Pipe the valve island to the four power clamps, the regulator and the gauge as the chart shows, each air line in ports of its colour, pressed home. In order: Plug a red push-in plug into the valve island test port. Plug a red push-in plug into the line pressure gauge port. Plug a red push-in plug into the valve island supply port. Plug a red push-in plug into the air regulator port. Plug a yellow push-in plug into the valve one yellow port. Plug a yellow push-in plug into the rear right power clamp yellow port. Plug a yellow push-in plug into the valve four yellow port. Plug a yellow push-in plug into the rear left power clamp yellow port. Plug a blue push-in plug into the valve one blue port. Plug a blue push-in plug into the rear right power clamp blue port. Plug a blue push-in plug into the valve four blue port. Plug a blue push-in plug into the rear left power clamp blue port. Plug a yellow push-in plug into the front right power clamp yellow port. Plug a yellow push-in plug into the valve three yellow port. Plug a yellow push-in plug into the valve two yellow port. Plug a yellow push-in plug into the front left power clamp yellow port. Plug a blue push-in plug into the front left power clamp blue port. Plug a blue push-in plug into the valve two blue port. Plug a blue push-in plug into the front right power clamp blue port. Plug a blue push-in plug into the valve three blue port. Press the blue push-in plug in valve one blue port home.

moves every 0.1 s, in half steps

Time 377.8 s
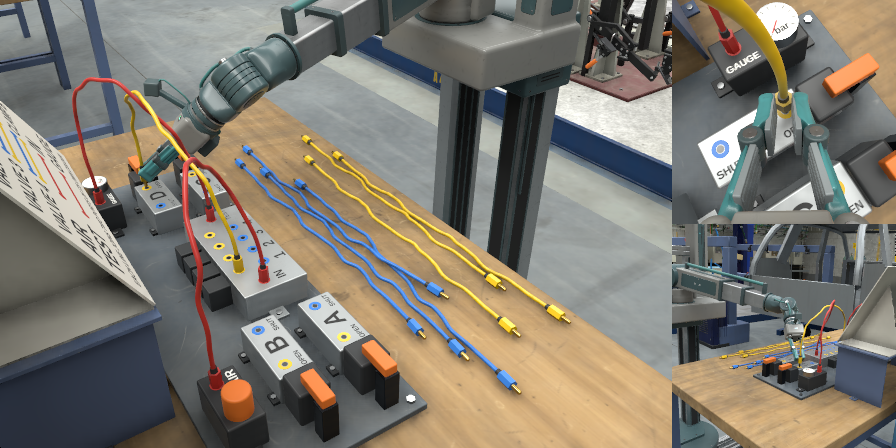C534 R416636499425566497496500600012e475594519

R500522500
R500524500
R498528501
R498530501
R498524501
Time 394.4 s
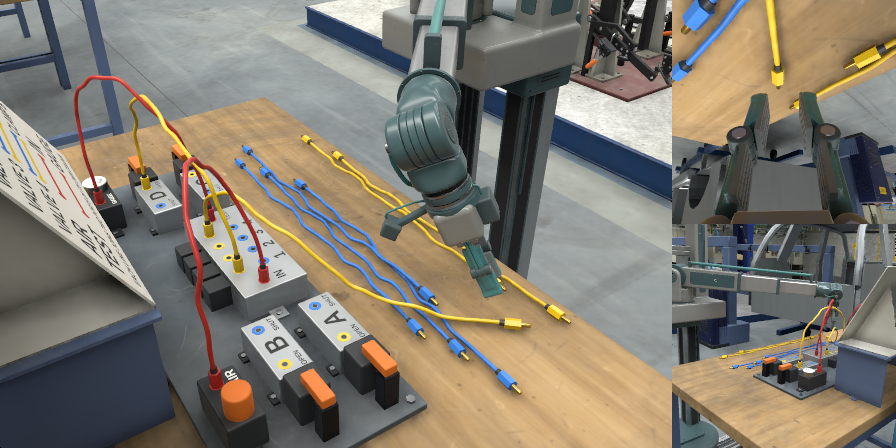C534 R549638422543590494516499599025e529586450

hold
hold
R507510496497502485497
R513522494493502471500
R518532491490504456500
R522538490489504447500
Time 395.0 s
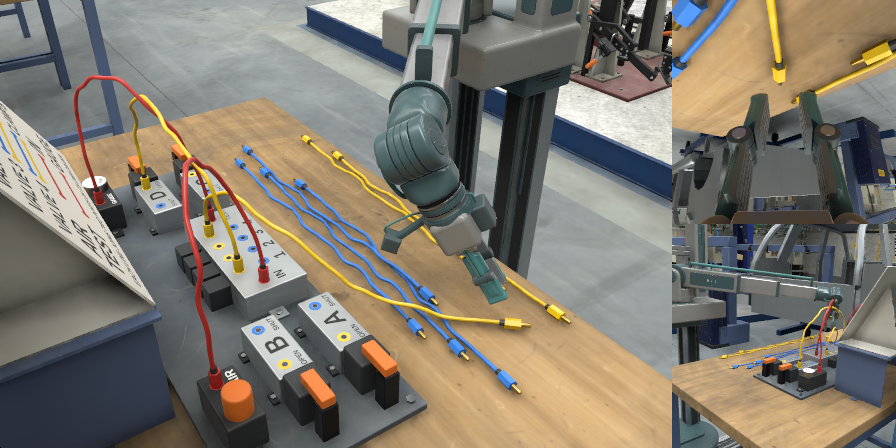C534 R551641422554584491517500599025e525591451

R524542489488506441500
R526546488487504439500
R519550492489504447500
R511548495491502461500
R506536498
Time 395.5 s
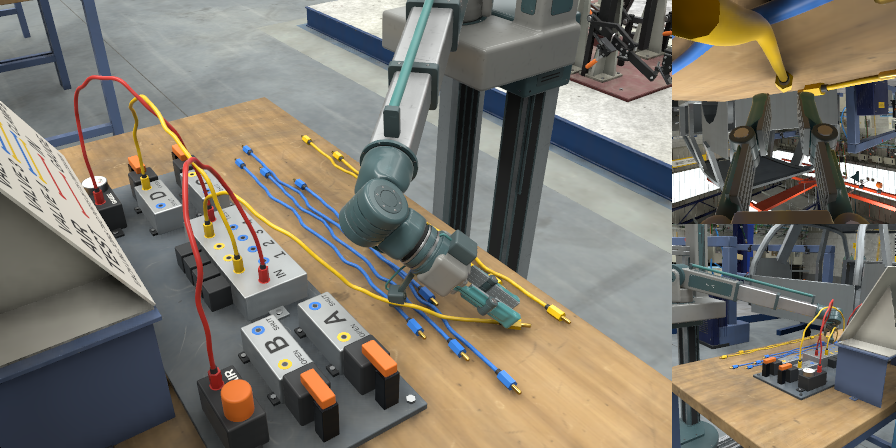C534 R555650420580557483520500598022e516613453

R502522499498500489478
hold
R500504500
hold
hold
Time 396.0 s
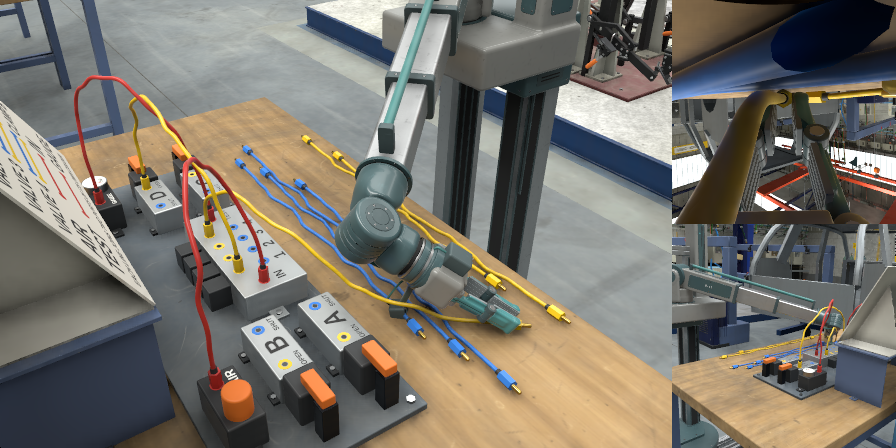C534 R555653420583553483520500598012e515617453

hold
hold
hold
R491476497502500506500
R480446491503500515500
R462414486506498527500
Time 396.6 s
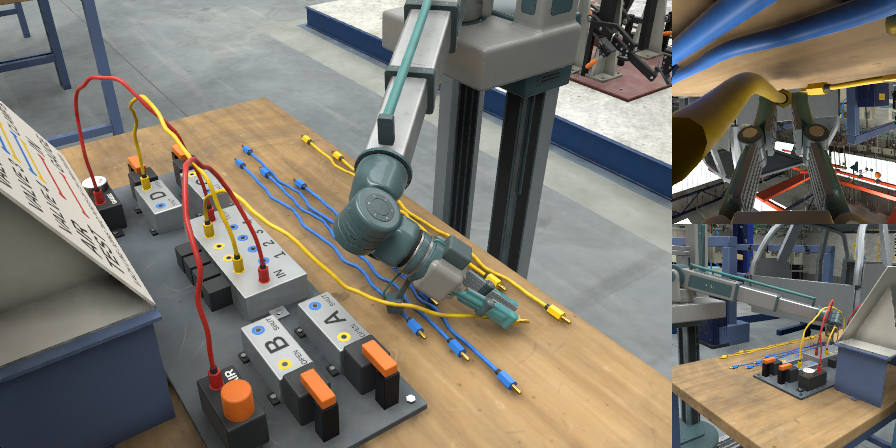C534 R554650419582555483520500598012e514613452

R445400486506492539500
R432406487508482545500
R424420493506470549500
R422442498504460547500
R424458504502454547500
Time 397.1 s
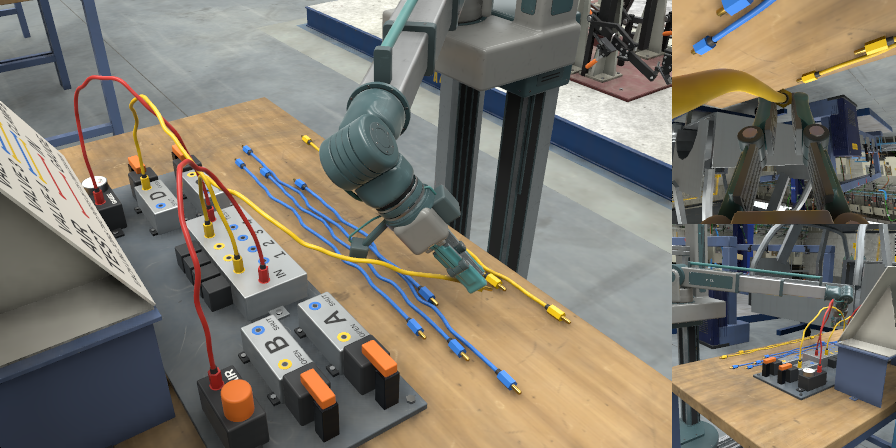C534 R541633417563577495506501600012e512587444

R424468509499452546500
R427472512496450545500
R428476514493450545500
R428476514491450544500
R428478514486450545500
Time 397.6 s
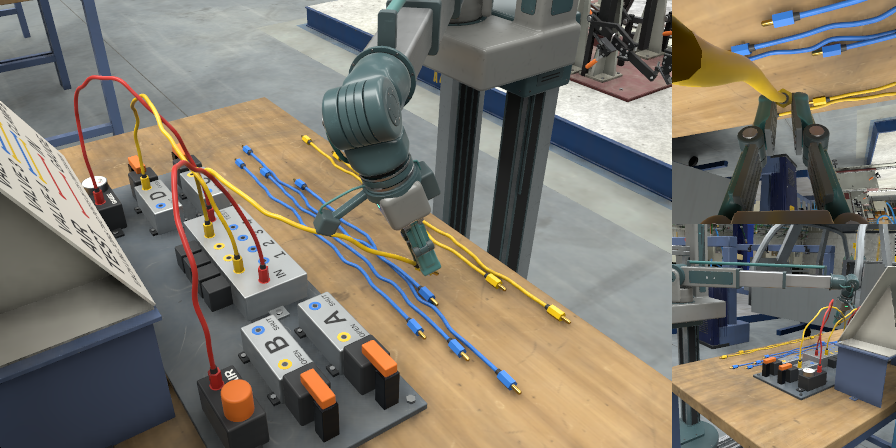C534 R525626419532594510469501595012e513574438

R426478515482450543500
R427476516480450542500
R427478516478452540500
R426482510476452540500
R422486498472454537500
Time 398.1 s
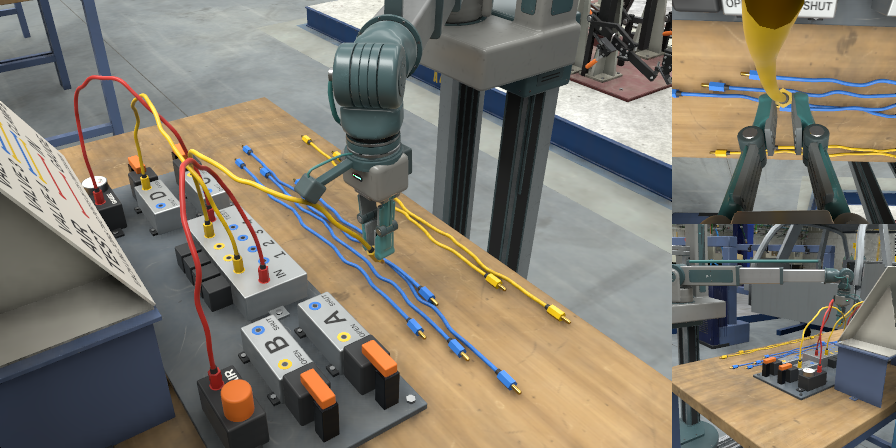C534 R510622422502600501438501578012e515567445

R419496479467456538500
R417506454464458536500
R419520426461464535500
R421530404459470532500
R425536392459476529500
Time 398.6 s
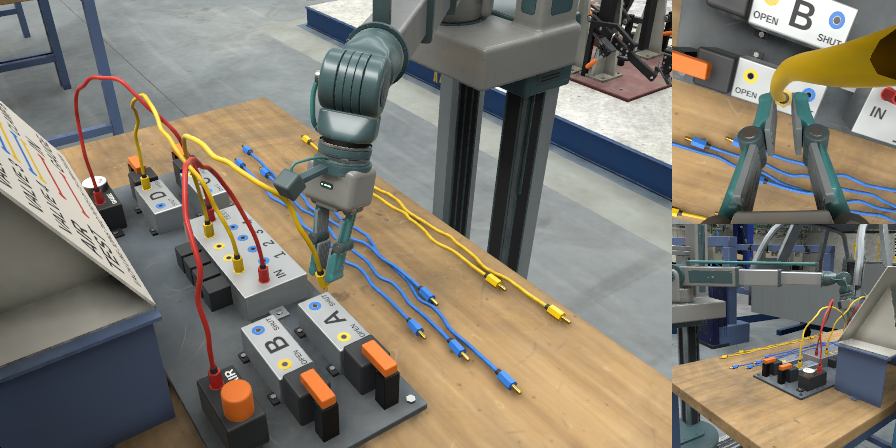C534 R493625410482595473419501559012e511570449

R430540388460478526500
R442544404466484522500
R456546426474488515500
R474536457484494508500
hold
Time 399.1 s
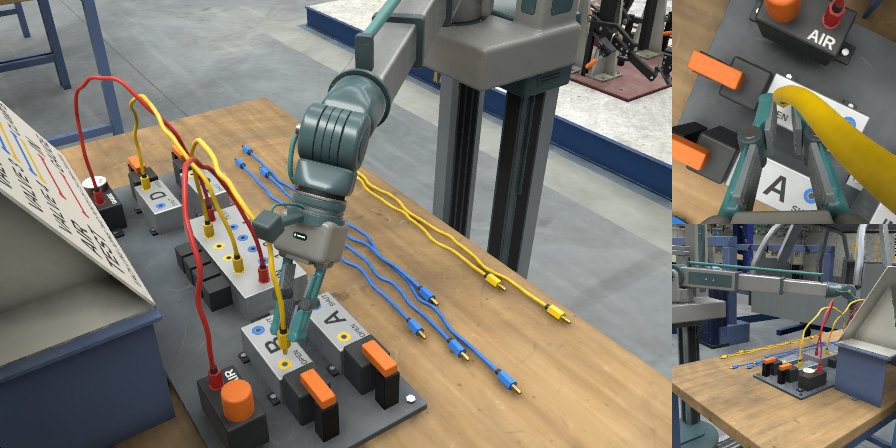C534 R483633394474585454414501550012e506583444

R496508493
hold
hold
hold
R502506499
R503514498503500501500
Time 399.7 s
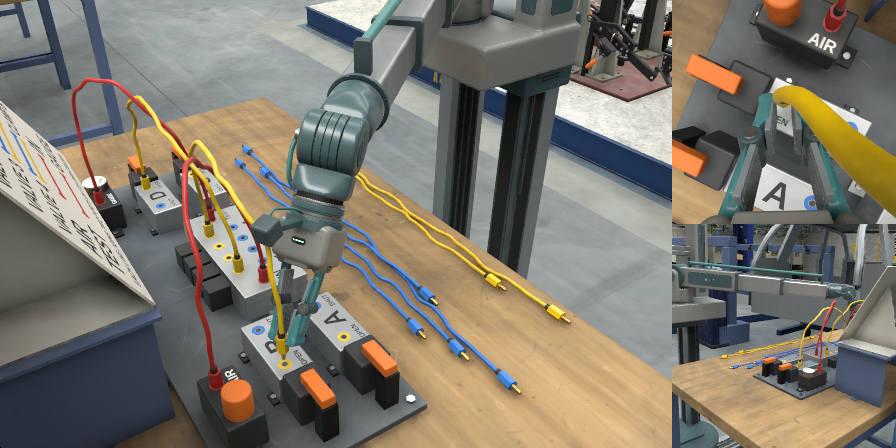C534 R483634393474584453414501550012e505584444

R503518498
R502522499
R500522500
R498524501
R499528498500500500500
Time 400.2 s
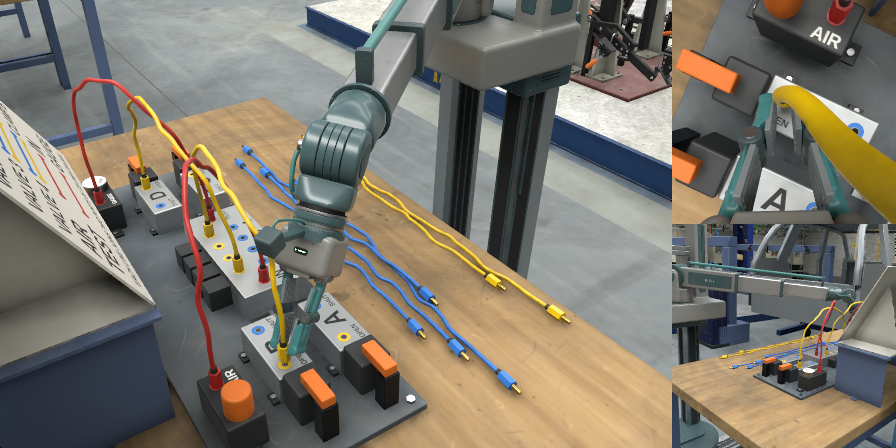C534 R483637393473585454414500550012e506587443

R499532498
hold
hold
R499512498
R499500498
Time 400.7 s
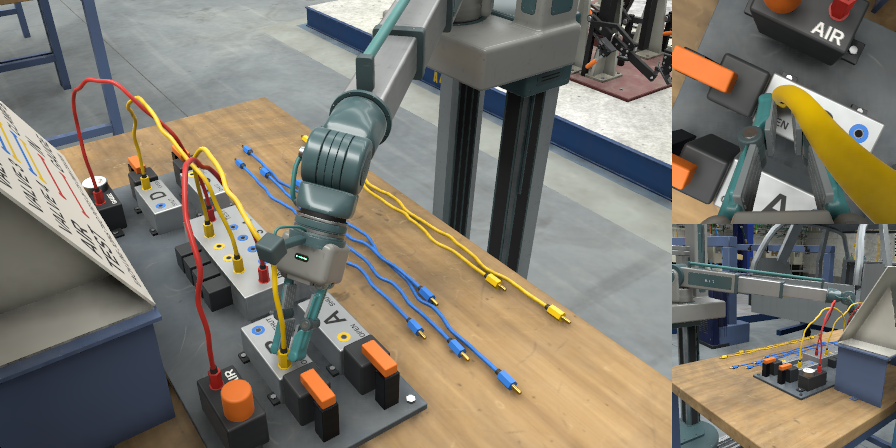C534 R483639393473584453414500551012e506590443

R499498498
hold
hold
R501498497500500500510
R502498499500500500508
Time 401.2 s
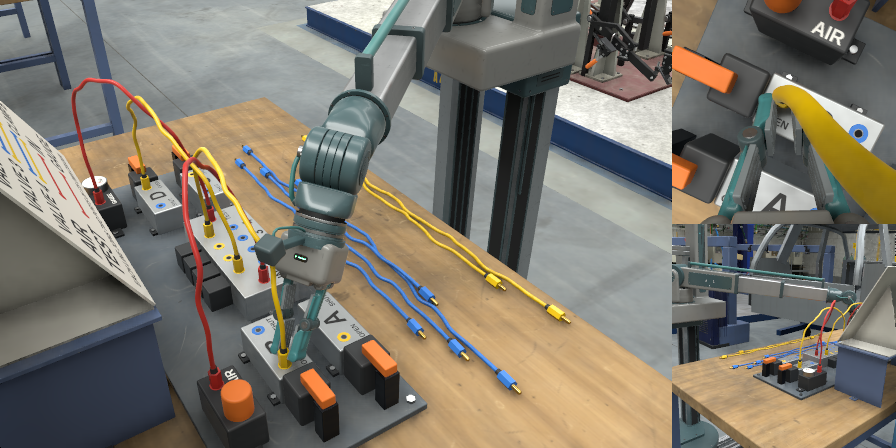C534 R483639393474585454414500551013e506589443

hold
R500500500
R504494509502500499500
R515484526505500497500
R527474549511500495500
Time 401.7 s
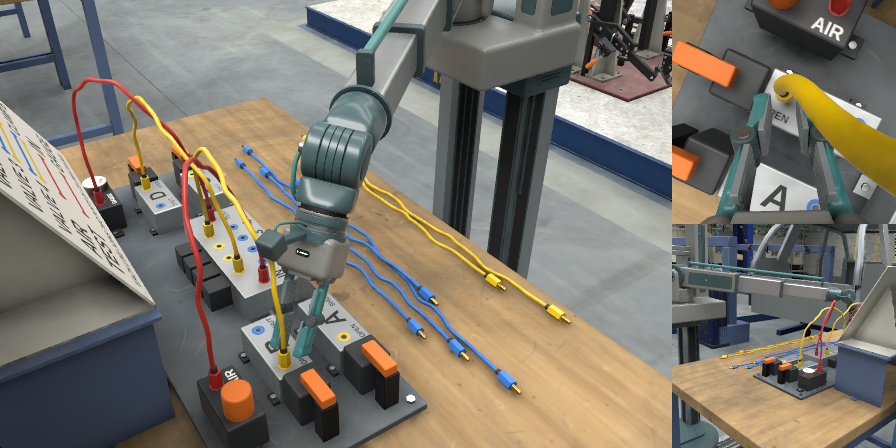C534 R485638395474586456414500551020e506588444

R540468569520500490500
R551468586531500482505
R561468601543500474500
R566470612551500469500
R569472617556500466500
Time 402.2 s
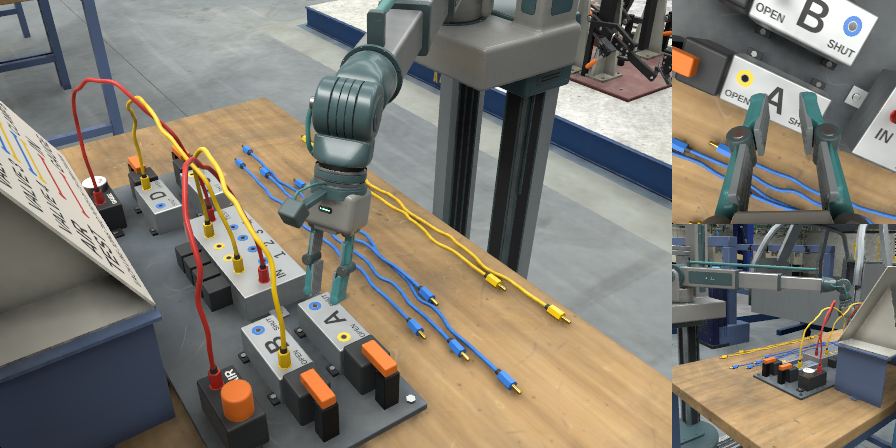C534 R495631414487597479414500551025e510577450

R570474614556502466500
R569478610556510466500
R562484591549524468500
R547494565536540474500
R535502539523554480500
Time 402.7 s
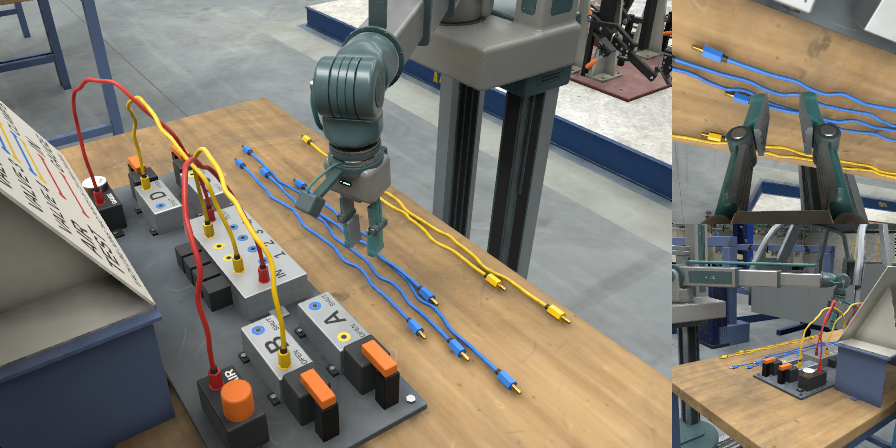C534 R507628433509599510422500563025e510572451

R526508521515562486500
R522510512510564489500
R518510510506566491500
R517510508506566491500
R517510508503566491500
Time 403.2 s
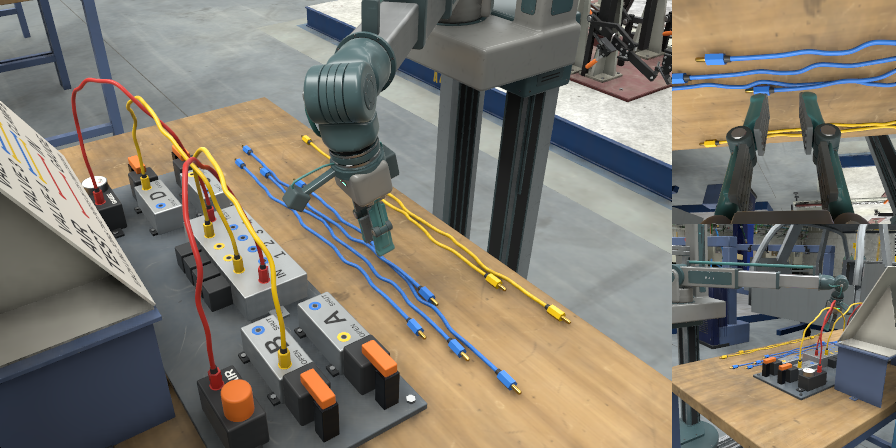C534 R512630436521597510458500591025e508574453

R517512508503566491500
R518512510502566489500
R518512510502566489500
R518512510500566488500
R518510510500566488500
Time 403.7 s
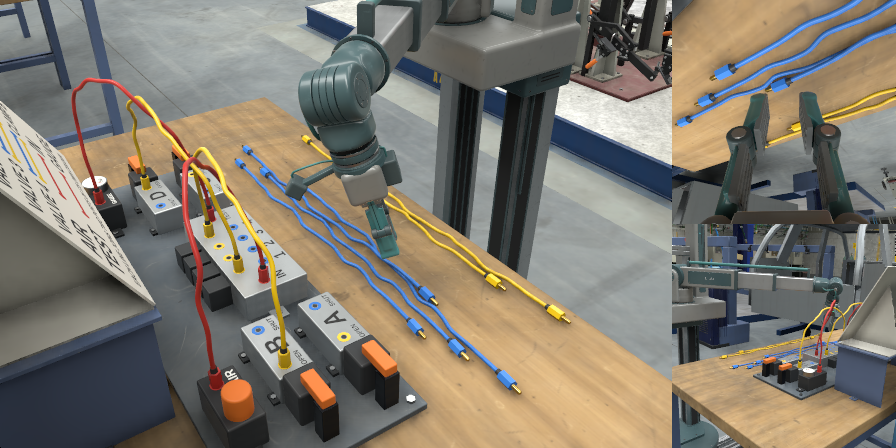C534 R515632437530595499503500600025e507577460

R517510511498566489500
R515510509498566489500
R517510511496566491500
R518512510496566491500
R519512511495566492500
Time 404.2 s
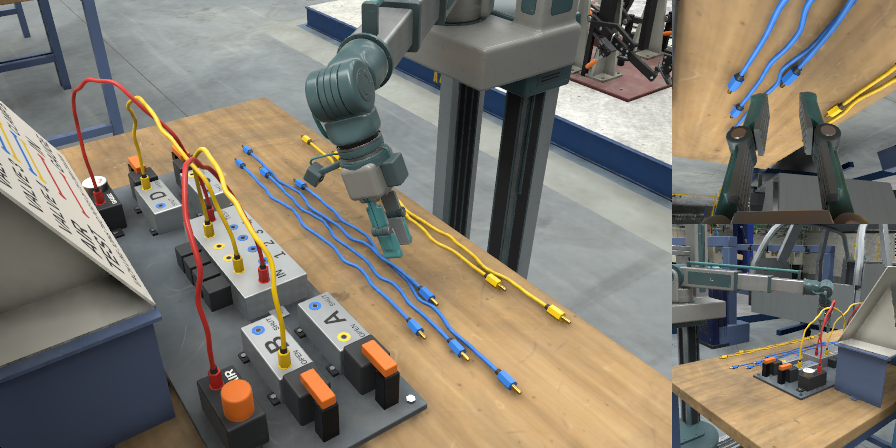C534 R519635439532593482548500588025e508580472

R519512511495566492500
R519510511493566493500
R522512512493562493500
R528516517494556494500
R528516517495542496500
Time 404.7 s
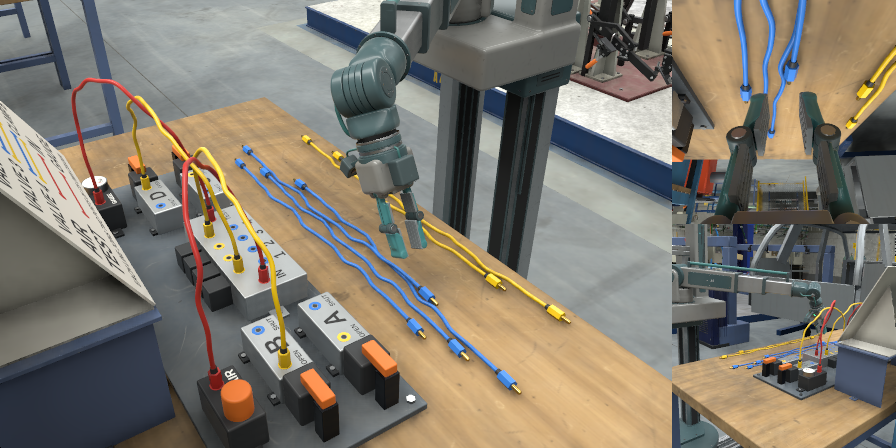C534 R523637442526591467578500562025e516584484

R520512513496524498500
R510506505
hold
hold
hold
R504510495488502493495
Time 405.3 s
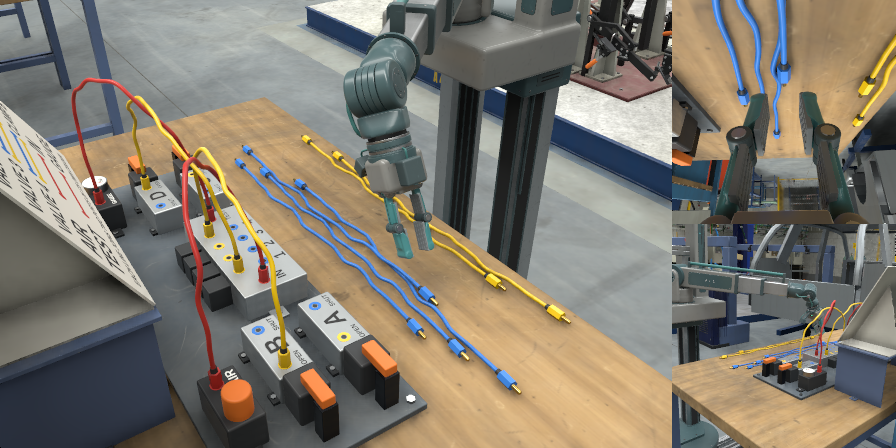C534 R525638443524590463584500553025e520586488

R507520488479502485500
R509530485468502480500
R511534481461502477500
R515538479456502473500
R516542480454504473500
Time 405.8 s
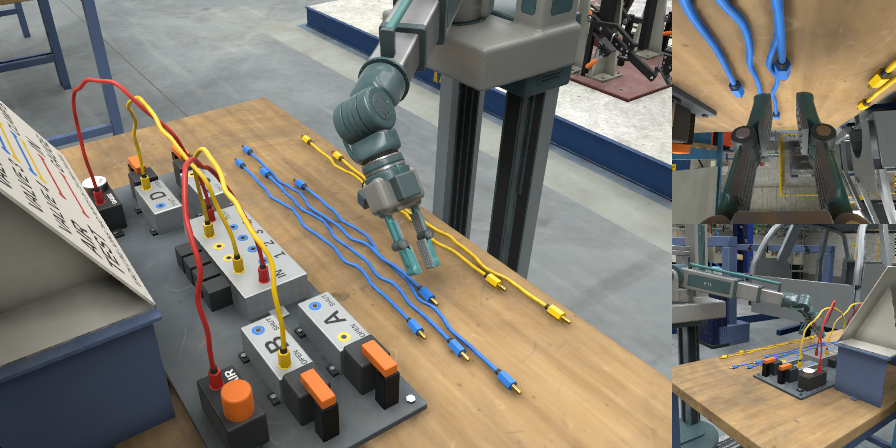C534 R528644440534577445585500553020e517597494

R509542485460504476500
R506540491470502484500
R507530500482498490500
R513518506491492494500
R518510510496488498500
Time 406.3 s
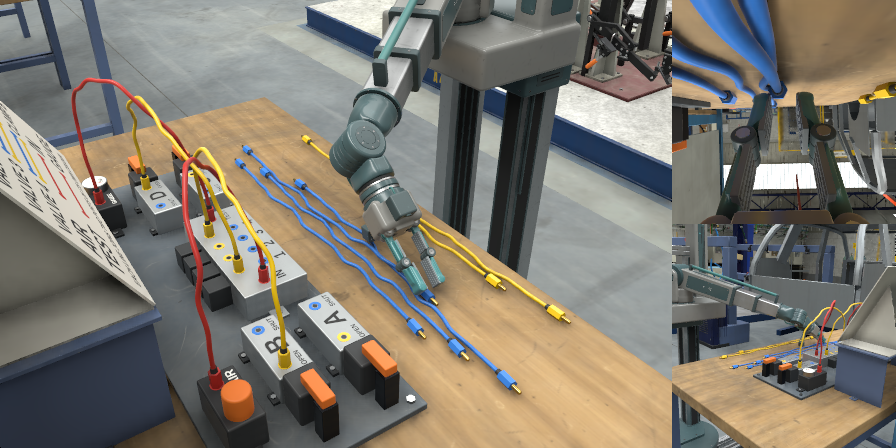C534 R530651438542560432585500553020e515611500

R519506511500486500500
R514508507
R508510505500494500480
hold
hold
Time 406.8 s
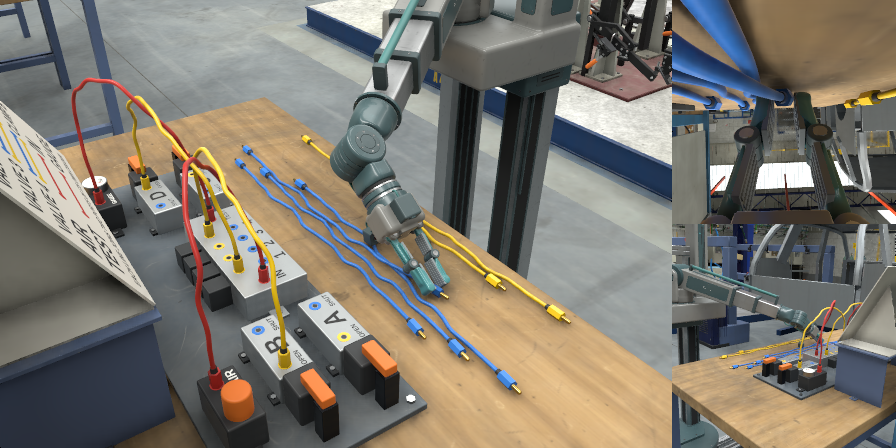C534 R532653440546559434582500558016e515612500

R500502500
hold
hold
hold
hold
R491474501508500505500
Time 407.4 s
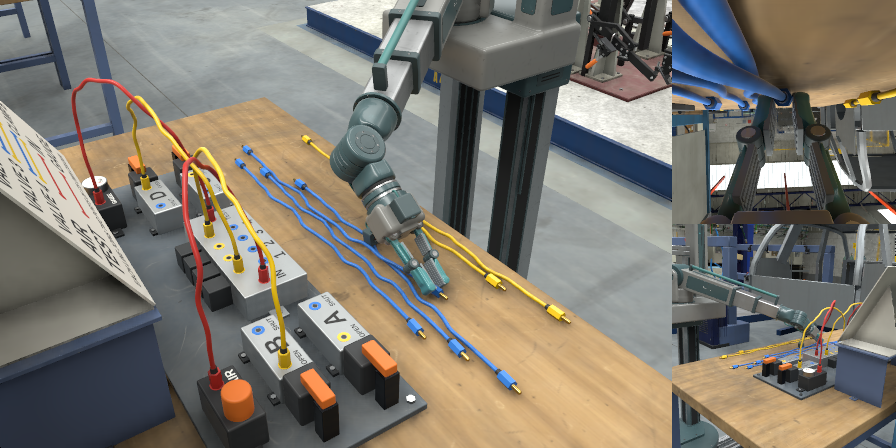C534 R532653440547559434581500558013e514613500

R481444500514500510500
R467412500523498516500
R453398502532492524500
R444406503539482530500
R441424505541472533500
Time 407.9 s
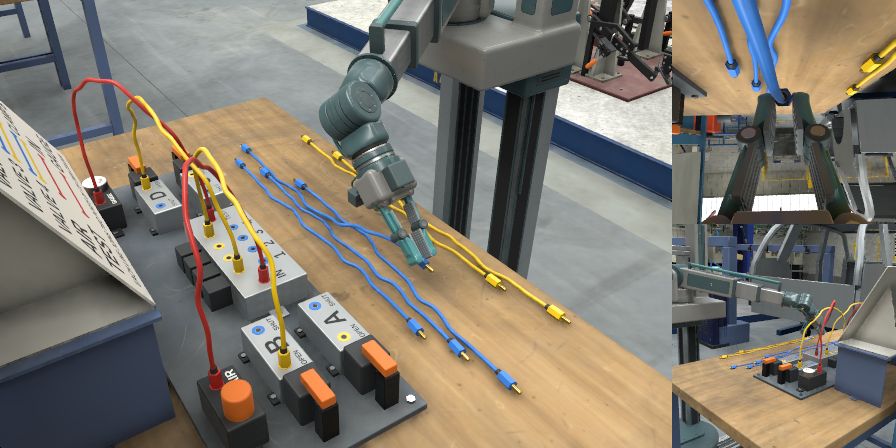C534 R526638440541574447579500561013e512592493

R441444508539462534500
R444460510537458535500
R447470511534454538500
R450474511531454540500
R452476510529452541500
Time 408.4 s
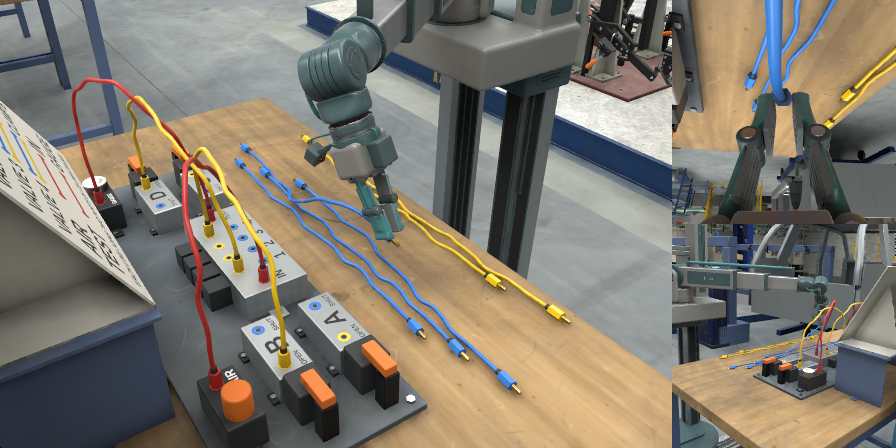C534 R515629442532591475561501579013e507576478

R450478511526452543500
R451478513524452544500
R454478513521454546500
R454478513516454547500
R452480514514454548500
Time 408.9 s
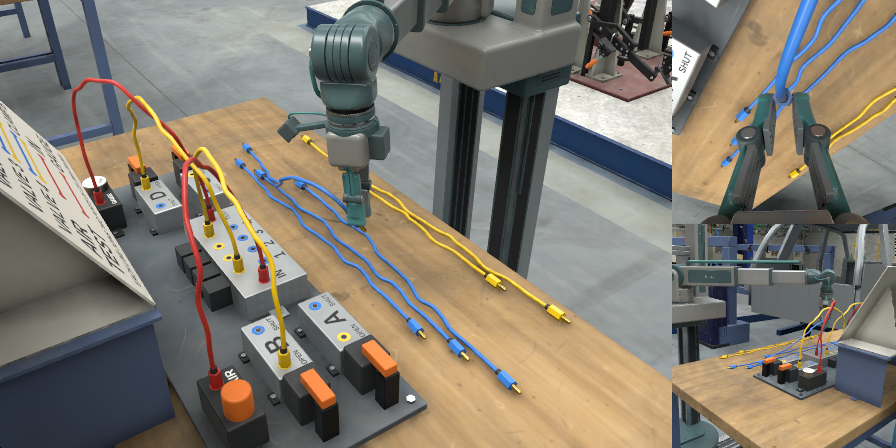C534 R505624445503600499529501596013e511568469

R448484515510454548500
R444490513507454551500
R431502507502456551500
R417516501498458552500
R400536493492462550500
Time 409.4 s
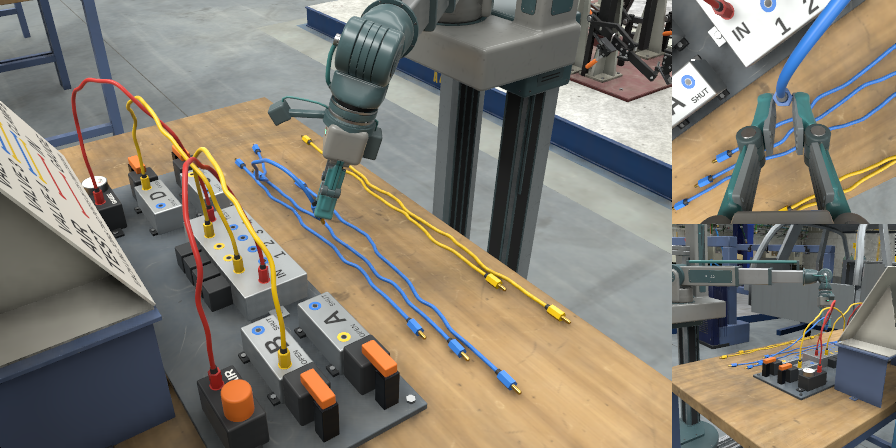C534 R492623447469595498498501600013e517570471

R392552484488466548500
R404560484490474540500
R424558485491482530500
R456540491
R478524495
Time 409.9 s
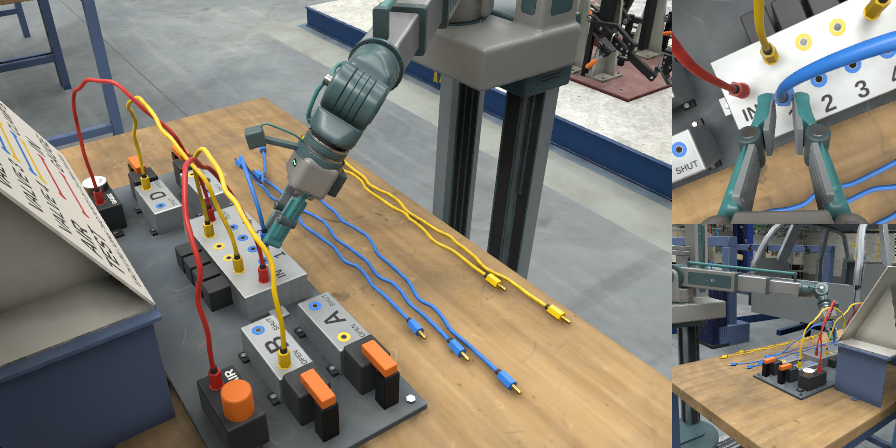C534 R475633444448584486480504598013e512584476

hold
hold
hold
hold
hold
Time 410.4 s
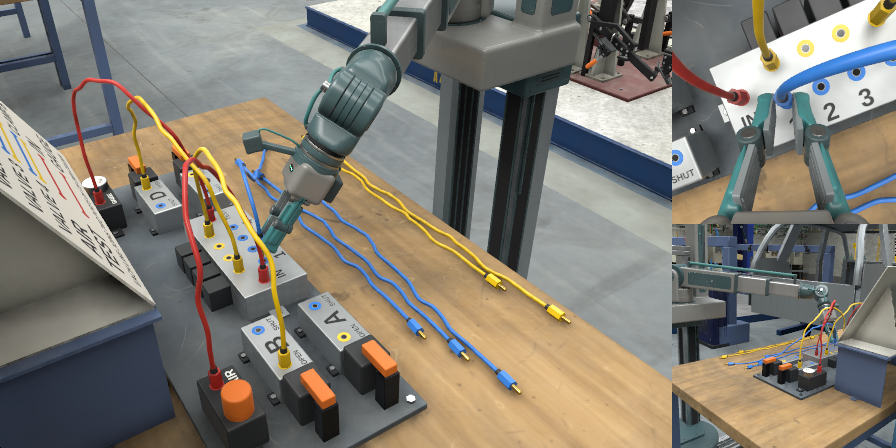C534 R473635444447583485479505598013e512586476

hold
R501506502501500502500
R503510501503500501500
R503516501
R502518499
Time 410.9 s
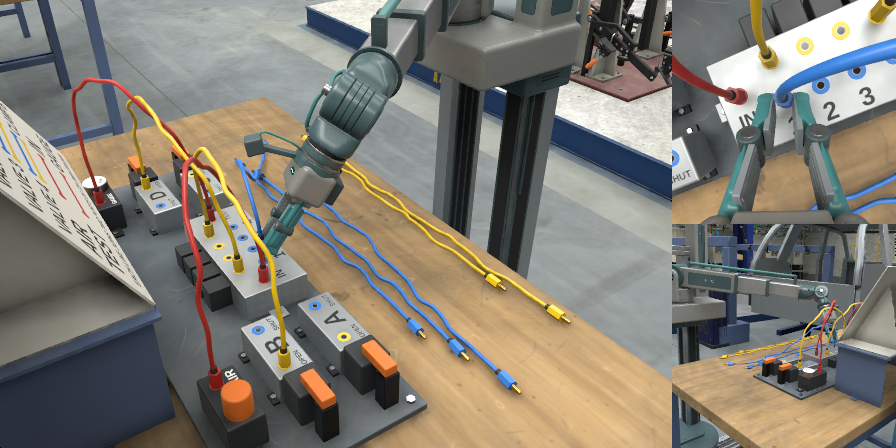C534 R474636444446583485479504598013e512587476

R500520500
R500522500
R500526500
R500528500
R500524500
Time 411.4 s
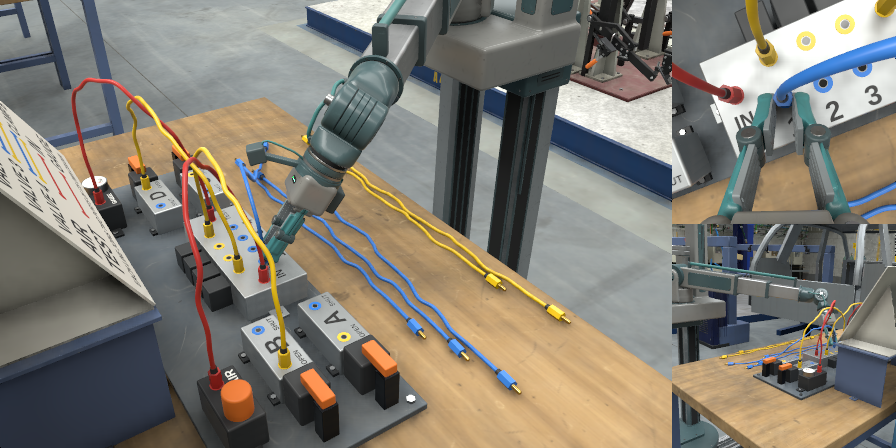C534 R474639444445582485479504598013e513590476

R500520500
R500510500
R500500500
R500498500
hold
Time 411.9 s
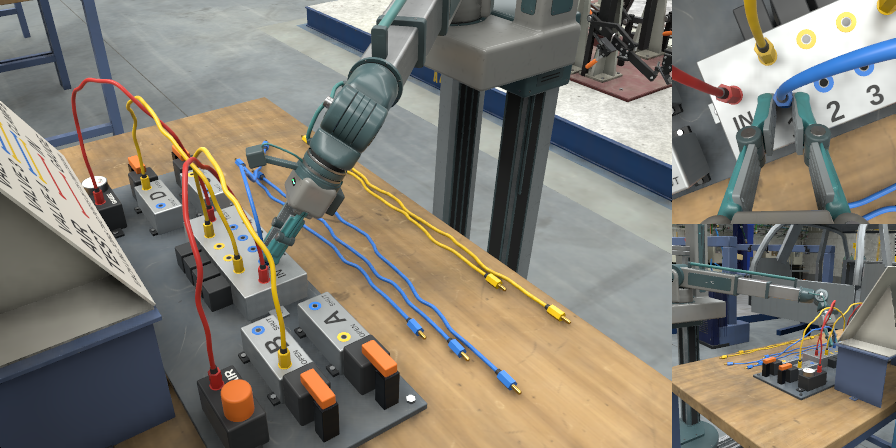C534 R474640444446583486479503598013e512590475

R500498500500500500500
hold
hold
hold
R500498500500500500510
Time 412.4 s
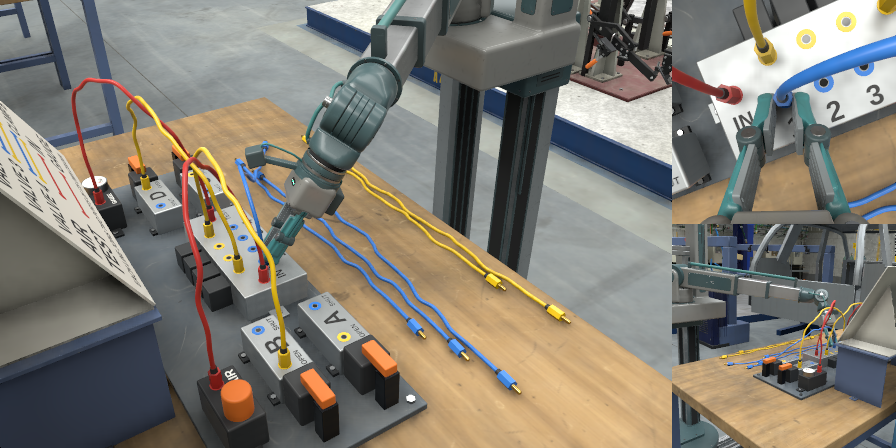C534 R474640444446583486479503598013e512590475

R500498500500500500506
hold
hold
R504500502
R520490506501500497500
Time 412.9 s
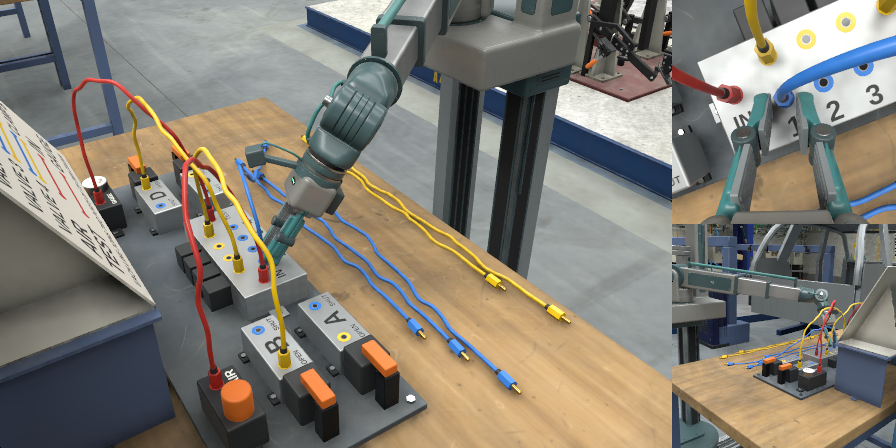C534 R474639444446583486479503598020e512590475

R540478510502500492500
R558468512506498480500
R568464513509498466505
R566466514513498451500
R561470513517498441500
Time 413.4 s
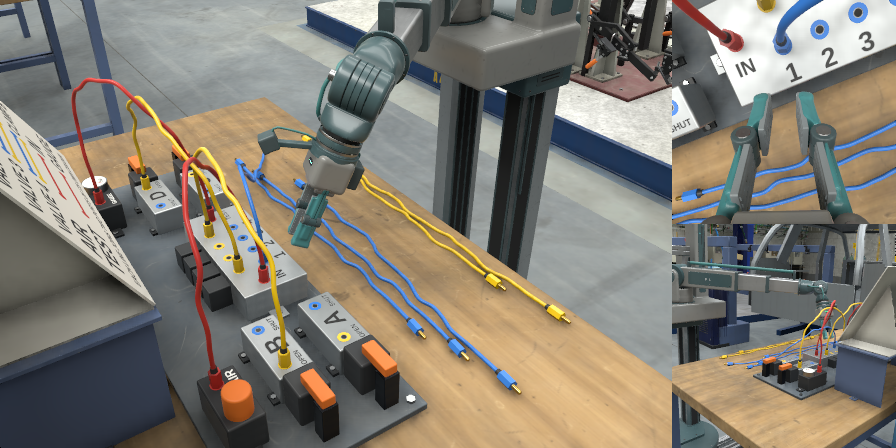C534 R485633446464593490479502598022e515581476

R555472512518498436500
R552474514517498434500
R544472531518492436500
R529474555518482440500
R499476594515468454500
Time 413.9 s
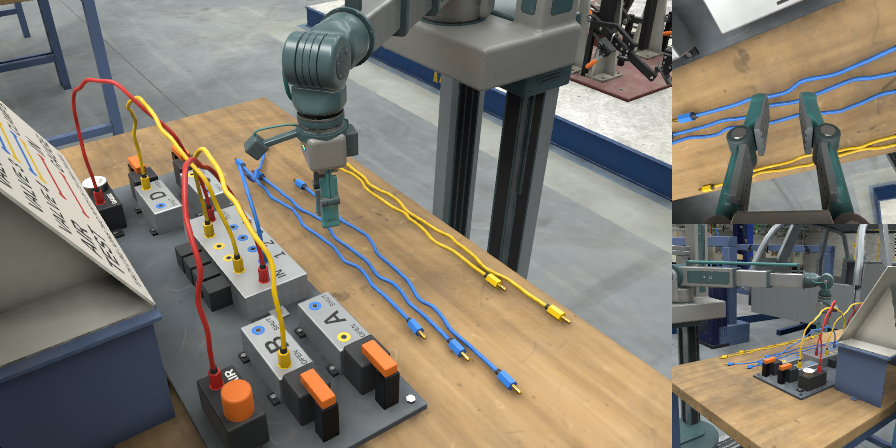C534 R494628453506600502473500596025e502572474

R473482627511456469500
R454486649508448483500
R446488659507444488500
R444490660506442491500
R442492660506442494500
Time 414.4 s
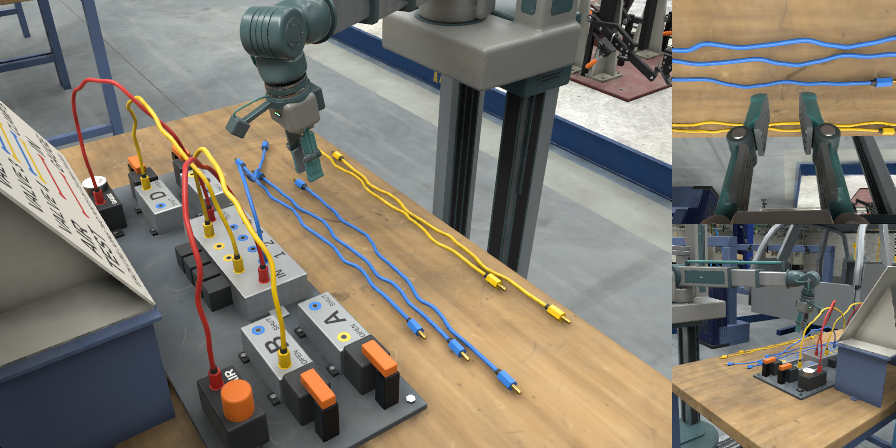C534 R485625483516598511440500580025e490570495

R442494660507440496500
R442498660507440496500
R442506660508440495500
R442514660508440497500
R442526660508440497500
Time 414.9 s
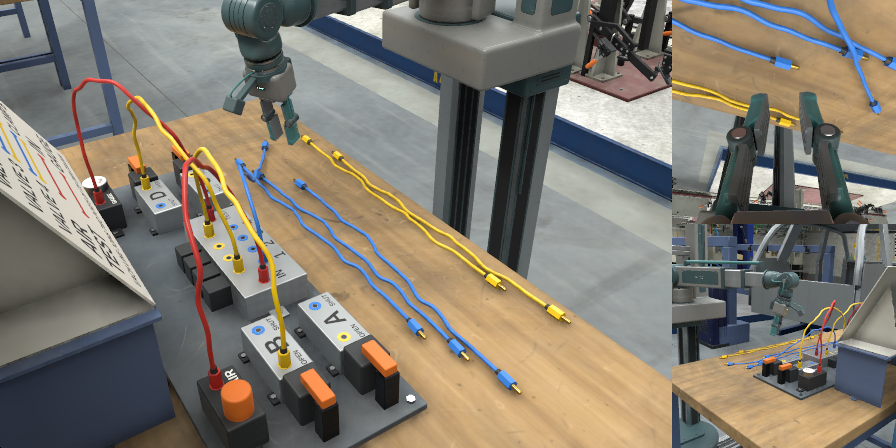C534 R473626515512597521413500549025e482571520

R443534659509440499500
R444544656509440499500
R443550651509442499500
R447552642510448501500
R453548626508458502500
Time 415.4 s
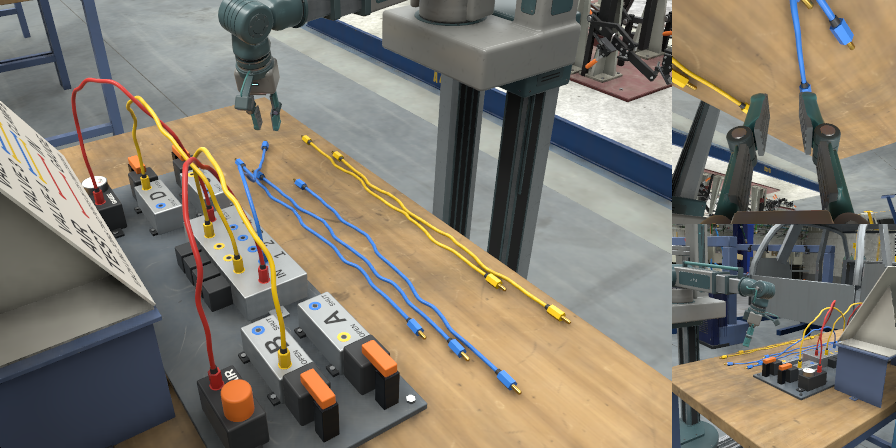C534 R463634543505596528401501515025e478579544

R467532586506472501500
R482518545
hold
hold
hold
hold
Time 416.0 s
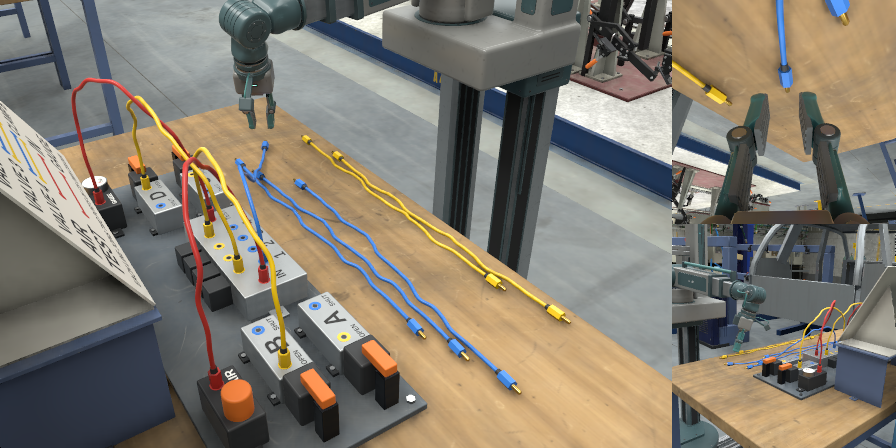C534 R459638554501595531400500502025e478583552

R499508503513498501497
R499516506526496500500
R498524508538496499500
R498528511545496499500
R500532512550494501500
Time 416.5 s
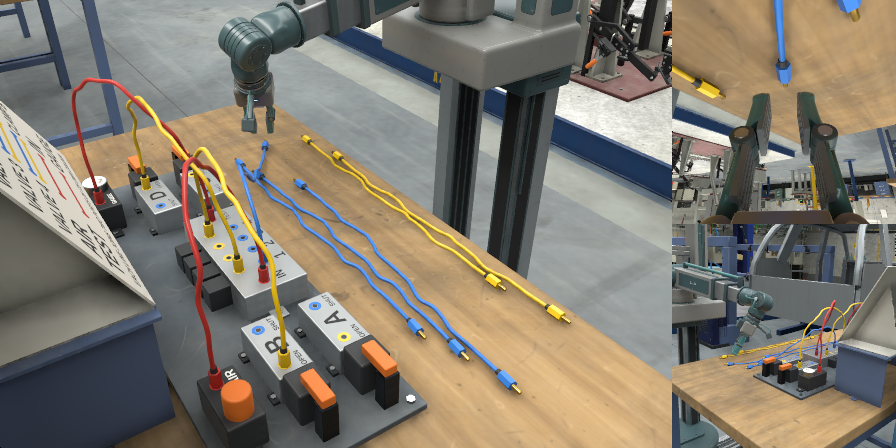C534 R459642555500587550400500500022e477588545

R499534513556494502500
R499538513559492502500
R499540513556494502500
R501540509546496501500
R501538504532498501500
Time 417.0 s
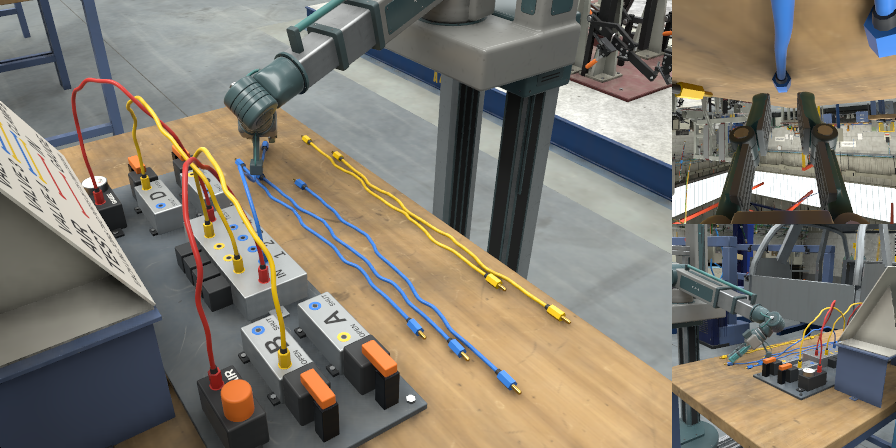C534 R458650558496563578400499496022e477606532

R501530502517498501500
R500520500507500500478
hold
R500504500500500500500
hold
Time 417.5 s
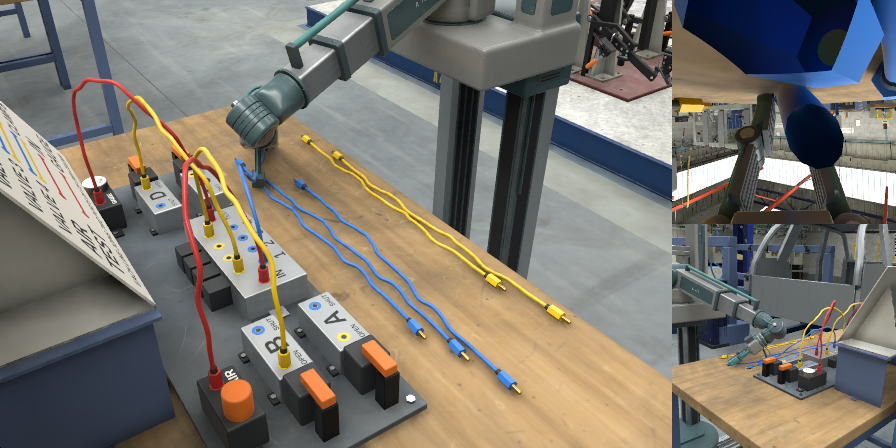C534 R459653558496559581400500495015e477613529

hold
hold
hold
hold
R495472492493500500500
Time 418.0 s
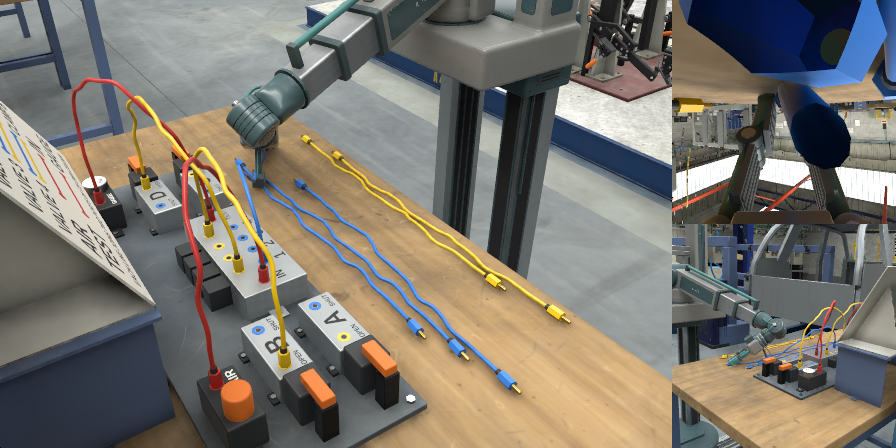C534 R459653558496559581400499495013e477613529

R489444479486500500500
R481412460473502499500
R476398444461506499500
R471402430450514499500
R473418425443522501500
